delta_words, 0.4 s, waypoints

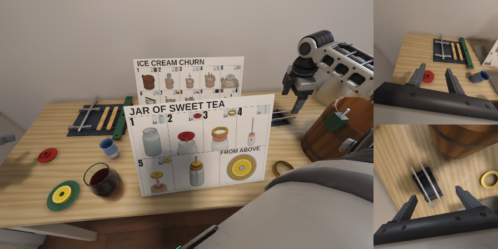R 394 384 449, 18 98 2, -7 3 -100, 95. L -533 354 256, 8 59 80, 99 0 -11, 50. Base. Head -29 49. Camera 538, 0 76 65, 100 0 0

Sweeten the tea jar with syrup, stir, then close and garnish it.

R left 39 up 11 near 86 tipaway 1 cw 14 tipleft 4 L left 10 down 86 away 3 tipaway 1 ccw 1
